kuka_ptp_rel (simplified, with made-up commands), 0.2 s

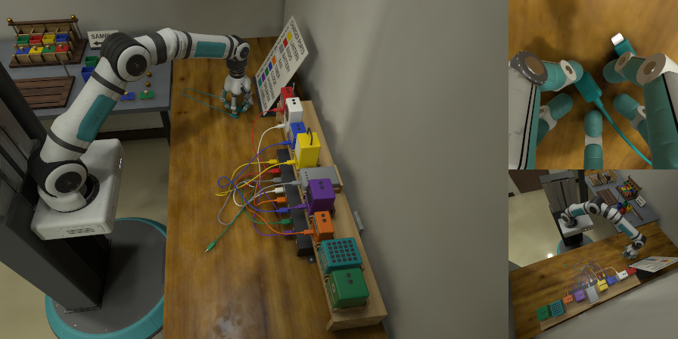R joints -37 46 69 0 66 -103, 584 399 18, -2 -2 -100, -78 63 0, 41, tips 0 -28 147, 27 -9 147, 16 23 147, -17 23 147, -27 -9 147. Torso joints 471. Base. Camera 509 -632 906, 9 62 -78, 99 -13 1

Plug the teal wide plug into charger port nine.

PTP_REL {A1 0.01, A2 0.20, A3 0.12, A4 0.00, A5 -0.31, A6 0.00}
GRIP(41.3)
